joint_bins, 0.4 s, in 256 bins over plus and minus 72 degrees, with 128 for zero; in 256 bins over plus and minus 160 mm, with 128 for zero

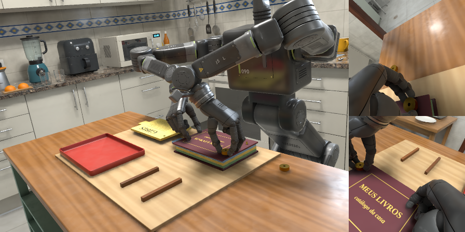R joints 95 42 -101 123 -130 46 -89, 430 -5 56, -13 46 -88, 96 27 0, 33, tips 15 14 124, 14 81 125, 6 44 74, -10 40 67, -22 39 60. L joints 113 17 -120 87 103 -104 169, 479 169 59, 0 0 -100, 30 -95 0, 18, tips 14 -30 124, 24 -62 125, 6 -63 125, -10 -43 56, -22 -42 51. Torso joints 241. Base. Camera 1057 673 395, -61 -74 -29, -75 66 -12

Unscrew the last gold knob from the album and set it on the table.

128 128 128 128 128 128 128 91 128 128 128 129 128 129 128 128 128 128 128 128 128 128 128 135 133 125 151 106 140 99 65 128 134 129 128 124 128 128 124 128 128 128 128 128 128 128 128 128 128 128
